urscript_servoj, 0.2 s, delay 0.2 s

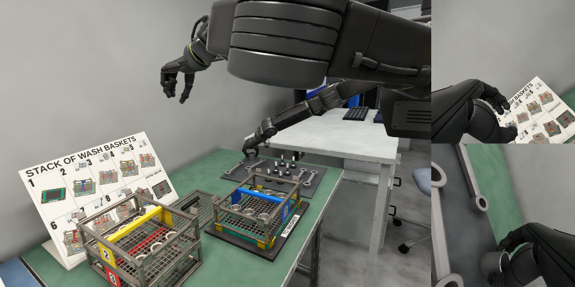R joints 60 31 -87 46 41 -28 18, 680 -318 35, 14 -38 -91, 94 34 0, 30, tips 13 17 105, 20 59 106, 6 60 105, -8 34 55, -18 33 49. L joints 114 71 -102 120 53 -59 61, 560 279 429, 37 0 -93, -93 0 -37, 26, tips 13 -20 104, 20 -58 105, 6 -59 105, -9 -34 56, -18 -33 50. Torso joints 859. Base. Camera 97 729 502, 58 -75 -31, -80 -59 -8
servoj([1.0439, 0.5378, -1.5205, 0.7995, 0.7139, -0.4868, 0.3144]) # right
rq_move(159) # right
set_thumb([0.013, 0.017, 0.105]) # right
set_index([0.020, 0.059, 0.106]) # right
set_middle([0.006, 0.060, 0.105]) # right
set_ring([-0.008, 0.034, 0.055]) # right
set_little([-0.018, 0.033, 0.049]) # right
servoj([1.9919, 1.2385, -1.7849, 2.0958, 0.9284, -1.0280, 1.0603]) # left
rq_move(173) # left
set_thumb([0.013, -0.020, 0.104]) # left
set_index([0.020, -0.058, 0.105]) # left
set_middle([0.006, -0.059, 0.105]) # left
set_ring([-0.009, -0.034, 0.056]) # left
set_little([-0.018, -0.033, 0.050]) # left
set_torso([0.859])
set_base([0.000, 0.000, 0.0000])

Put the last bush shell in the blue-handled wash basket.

rq_move(212) # right
set_thumb([0.013, 0.027, 0.103]) # right
set_index([0.019, 0.052, 0.105]) # right
set_middle([0.006, 0.056, 0.104]) # right
set_middle([0.005, -0.058, 0.105]) # left
set_ring([-0.009, -0.034, 0.057]) # left
set_base([0.000, 0.000, -0.0004])
